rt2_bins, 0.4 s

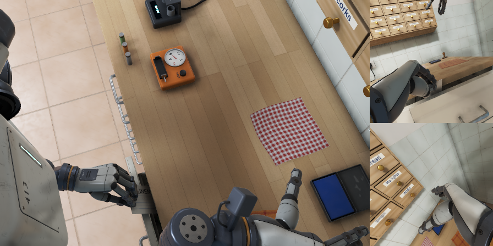R 506 -180 406, 83 41 -37, 43 -90 -4, 96, tips 15 -12 123, 21 106 124, 4 106 125, -13 107 122, -28 104 102. L 215 13 27, 53 -51 -68, -77 4 -64, 0, tips 15 -40 124, 21 -52 125, 4 -52 125, -12 -51 121, -27 -50 109. Camera 268 -234 981, 13 39 -91, 95 -32 0

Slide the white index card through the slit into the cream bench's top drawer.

0 128 128 128 128 128 128 0 128 128 128 128 128 128 128 128 128 128 128 128 128 128 128 137 128 117 128 128 128 255 128 129 128 128 128 127 128 128 128 128 129 127 128 128 128
